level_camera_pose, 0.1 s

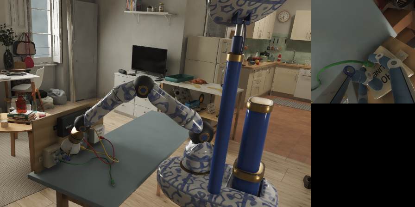R -402 654 1153, -44 88 20, -82 -48 31, 33, tips 0 28 102, 20 12 147, -20 11 147. Base. Camera 710, 2 27 96, 100 -8 0
R399663538456588520418452531033t500500500i500500500m500500500 B500500500

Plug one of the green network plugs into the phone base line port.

R400663538455587522422450537033i499501500
